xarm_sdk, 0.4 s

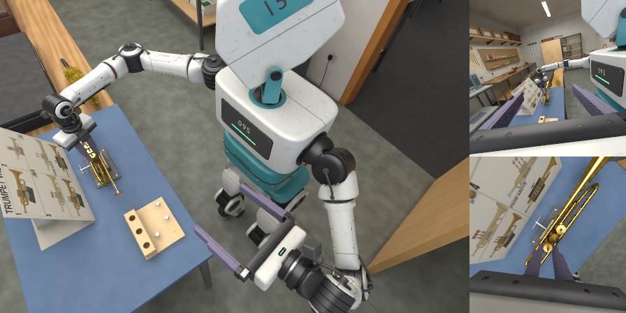R 504 -432 136, 0 0 -100, -94 -35 0, 24. L 358 157 450, 10 -99 -13, -99 -9 -6, 128. Base. Camera 508 326 995, -40 -39 -83, -74 67 4
right.set_servo_cartesian([503.8, -432.2, 136.0, -180.0, -0.1, -69.7])
right.set_gripper_position(161)
left.set_servo_cartesian([357.7, 156.9, 450.1, -154.3, -81.5, -110.3])
left.set_gripper_position(850)
base.move(0.0, 0.0, 0.0)

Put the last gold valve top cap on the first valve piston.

right.set_servo_cartesian([506.0, -431.4, 134.9, -180.0, -0.2, -95.7])
right.set_gripper_position(3)
left.set_servo_cartesian([357.8, 157.0, 450.1, -154.3, -81.5, -110.3])
